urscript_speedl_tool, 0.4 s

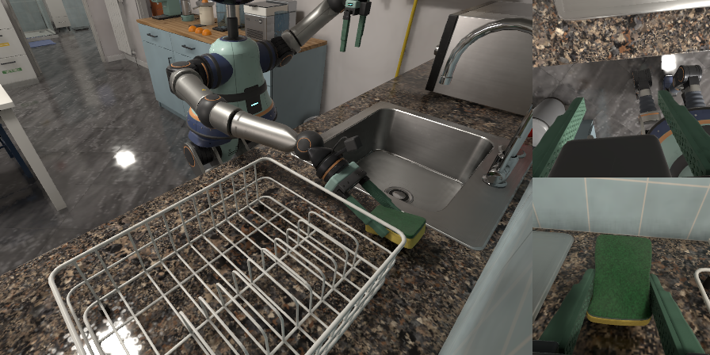R 240 427 413, 66 37 -66, -71 2 -70, 53. L 290 262 1094, -1 100 1, -72 0 -69, 80. Camera 1380, -1 61 80, 100 1 0

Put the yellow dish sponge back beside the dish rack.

speedl(in_tool([-0.030, 0.004, 0.042, 0.00, 0.00, 0.00]), a=5) # right
rq_move(91) # right
speedl(in_tool([0.000, 0.000, 0.000, 0.00, 0.00, 0.00]), a=5) # left
rq_move(0) # left
